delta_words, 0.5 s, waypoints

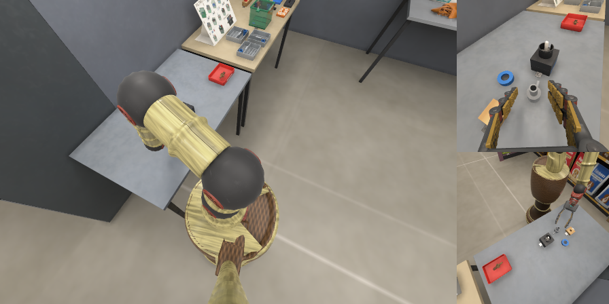R -311 836 587, -4 68 73, 100 1 4, 69. Camera 935, 0 89 46, 100 0 0

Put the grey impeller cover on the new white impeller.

R down 33 away 19 tipaway 0 close 29
